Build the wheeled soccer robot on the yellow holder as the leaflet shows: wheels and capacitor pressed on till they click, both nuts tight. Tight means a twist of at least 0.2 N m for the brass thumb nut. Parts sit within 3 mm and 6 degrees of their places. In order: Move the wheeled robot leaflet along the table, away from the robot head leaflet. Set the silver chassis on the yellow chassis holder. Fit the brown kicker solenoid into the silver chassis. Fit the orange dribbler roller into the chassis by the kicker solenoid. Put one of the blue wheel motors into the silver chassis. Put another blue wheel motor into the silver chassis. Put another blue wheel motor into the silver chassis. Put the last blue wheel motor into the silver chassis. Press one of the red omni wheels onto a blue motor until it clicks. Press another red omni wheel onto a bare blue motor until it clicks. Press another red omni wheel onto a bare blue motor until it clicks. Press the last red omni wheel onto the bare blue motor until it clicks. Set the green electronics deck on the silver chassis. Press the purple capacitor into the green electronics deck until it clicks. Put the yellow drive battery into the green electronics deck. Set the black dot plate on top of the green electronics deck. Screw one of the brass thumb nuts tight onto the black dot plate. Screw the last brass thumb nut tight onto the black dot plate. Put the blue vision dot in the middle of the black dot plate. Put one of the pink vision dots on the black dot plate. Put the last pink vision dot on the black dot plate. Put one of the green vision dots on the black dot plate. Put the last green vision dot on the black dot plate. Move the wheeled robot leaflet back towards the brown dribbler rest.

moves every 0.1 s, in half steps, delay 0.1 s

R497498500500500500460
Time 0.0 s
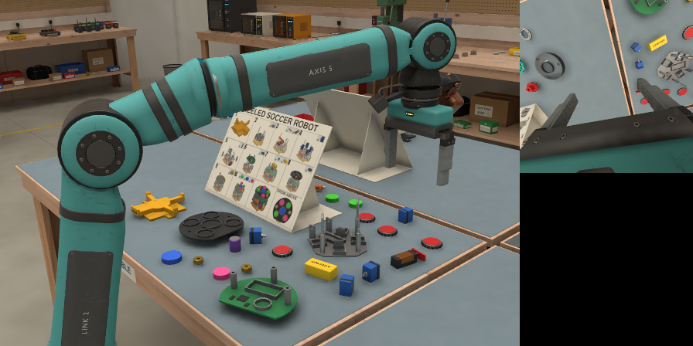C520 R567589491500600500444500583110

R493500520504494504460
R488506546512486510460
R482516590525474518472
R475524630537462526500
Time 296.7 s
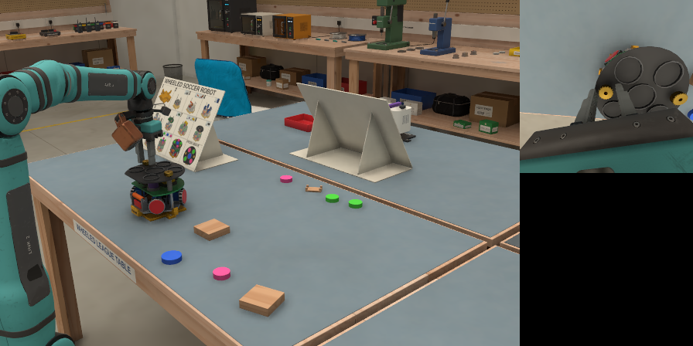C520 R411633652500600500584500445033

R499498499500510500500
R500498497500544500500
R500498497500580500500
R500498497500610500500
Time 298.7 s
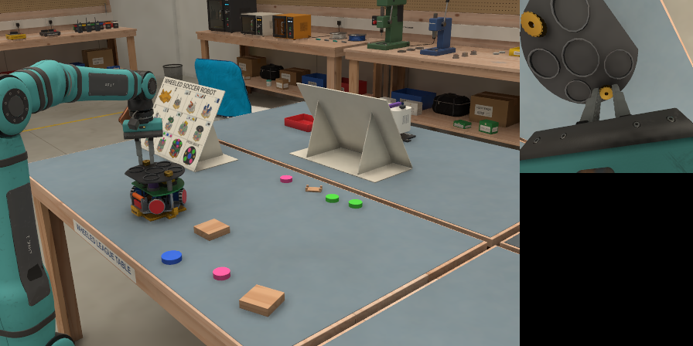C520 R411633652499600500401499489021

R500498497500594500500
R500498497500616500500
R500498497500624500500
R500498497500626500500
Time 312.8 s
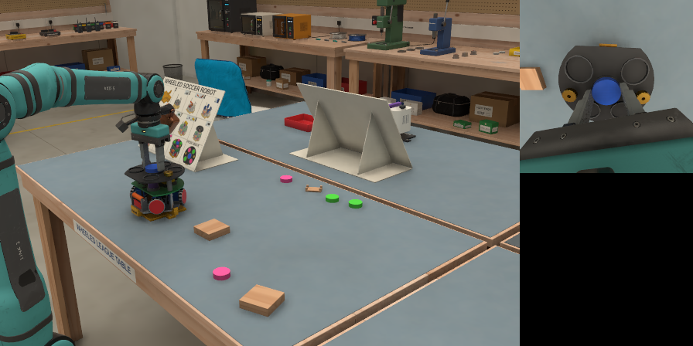C520 R419633637500600500420500559048

R499498499
hold
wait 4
R499498499500500500510
R499498499500500500508
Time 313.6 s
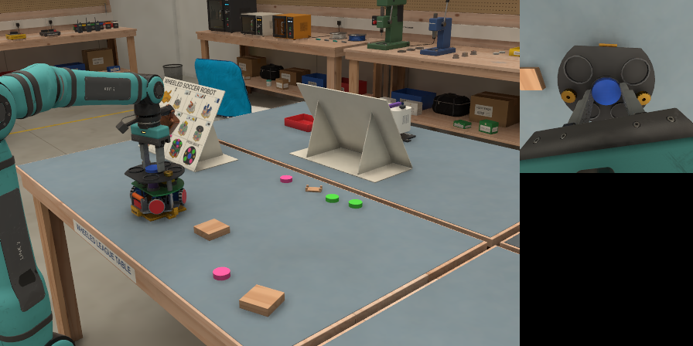C520 R419633637500600500420500559048

R500494497
R501474499
R511452503
R546450523500498500500
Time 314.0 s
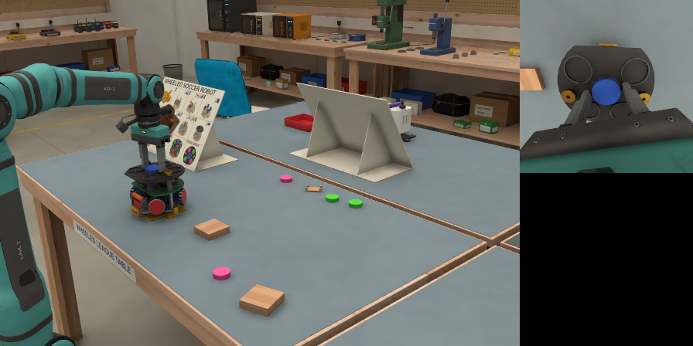C520 R419632637500600500420500559056

R588464547500494500500
R624492568500492500500
R642514576500492500500
R646528578500492500500
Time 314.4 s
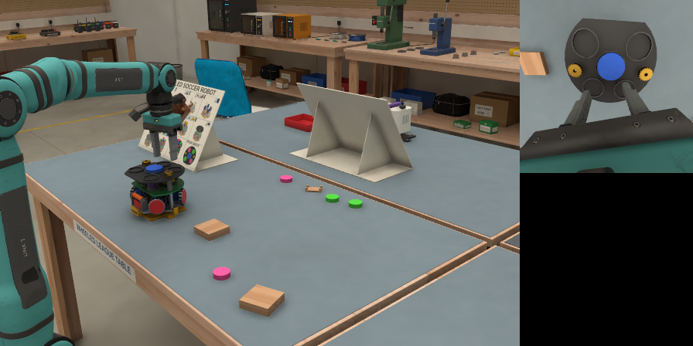C520 R430626643500600500418500558056

R648532576501492499506
R648534576501492499500
R649534578500492497500
R648534579500492497500
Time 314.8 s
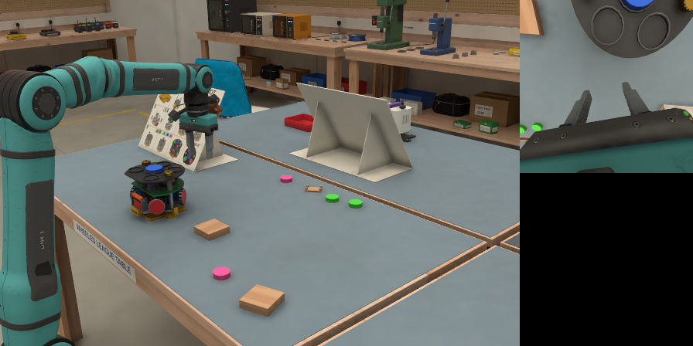C520 R455631656499600500416499554056

R648534579500492497500
R648534579501492499500
R648534579501492499500
R649534578501492499500
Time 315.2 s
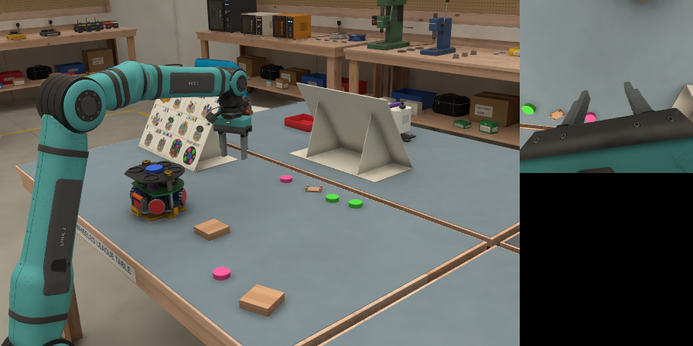C520 R479637669500600500413500550062

R646536578500492500500
R640540573500492500500
R627546568501492499500
R594550550
